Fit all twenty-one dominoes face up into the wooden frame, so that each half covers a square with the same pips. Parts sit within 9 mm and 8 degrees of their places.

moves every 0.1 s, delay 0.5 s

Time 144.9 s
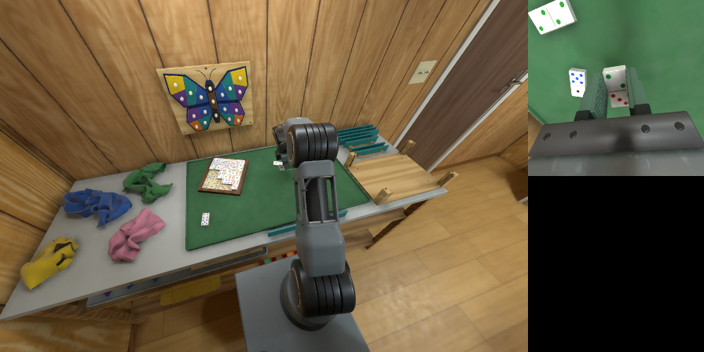C548 R524658404520598505529499404027e523565328

R446499500500454500500
R447500500500454501500
R447500501500454501500
R446500501500453500500
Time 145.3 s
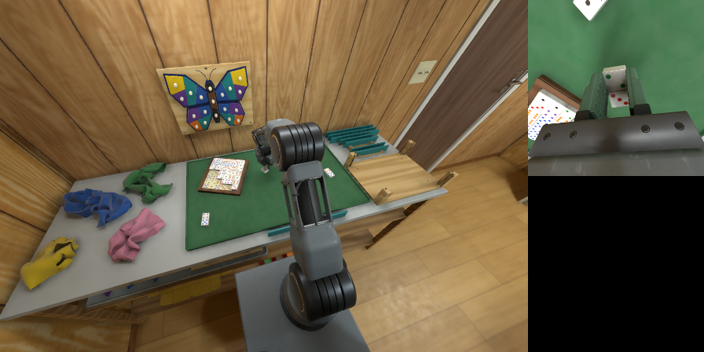C548 R501658404511598517584500446027e515565325

R446500501500453500500
R447501501500454501500
R447502500500455501500
R451505500500458500500
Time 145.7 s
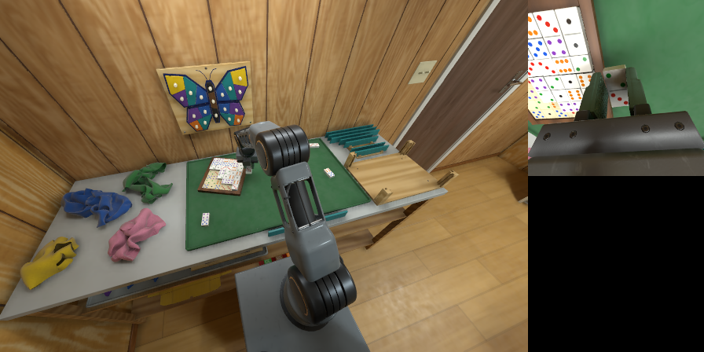C548 R477658404497598520599500513027e508568326

R458507501500463500500
R467509501500471501500
R476509500501478501500
R484507500501486500500
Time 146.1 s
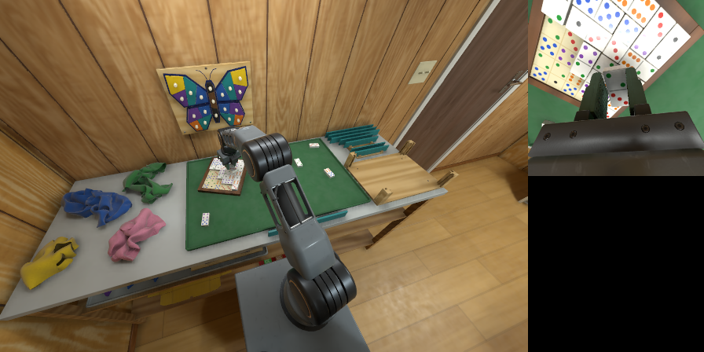C548 R453658404484598513567501574027e499579330

R491505501500493500500
R497503500500497500500
R500501500
hold
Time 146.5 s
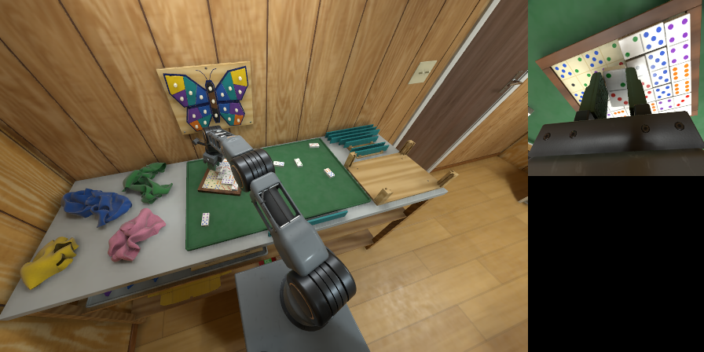C548 R436662404479598503522501597027e491594333

hold
R501503501500500502500
R501507501500501504500
R502507502
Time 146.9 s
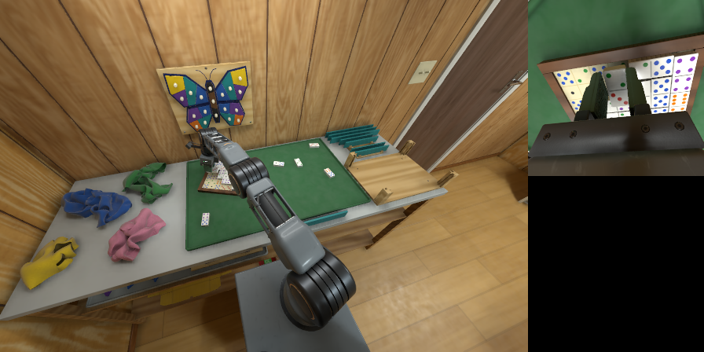C548 R432664404479598501512501599027e490599334

R502506502500500501500
R502505501
R501504501
R501502500
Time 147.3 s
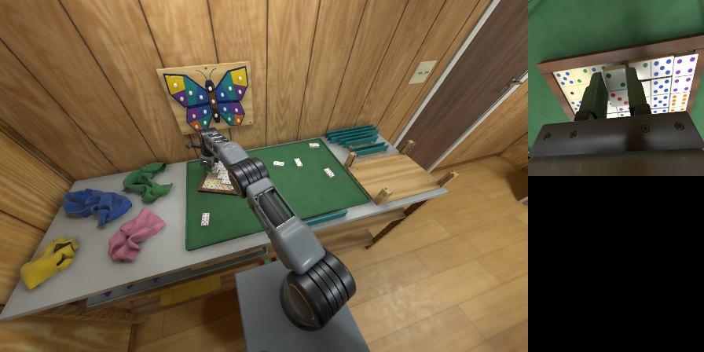C548 R433665404477597502512501599027e491598334

R501502500500500500511
hold
R500500500
hold
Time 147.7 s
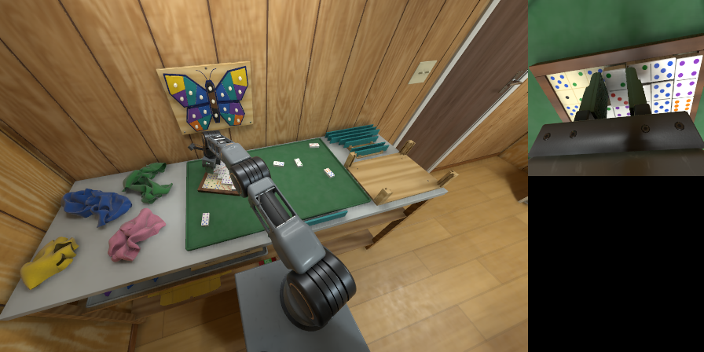C548 R433667405475597502512501599027e491599335

hold
hold
R500499500
R500494500
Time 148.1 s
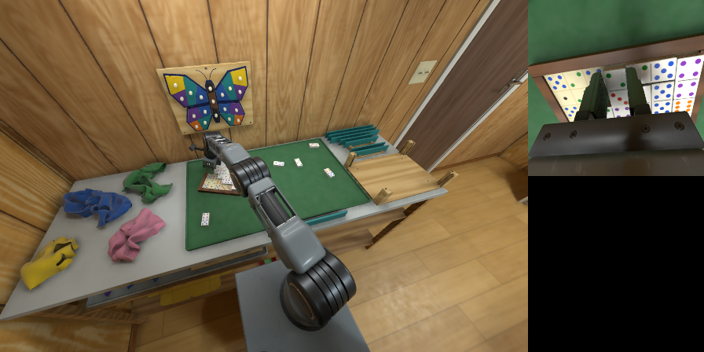C548 R433668405475597502512501599027e491599335

R500489499500500500533
R501486493500499499500
R501486484500498498500
R502490473500497497500
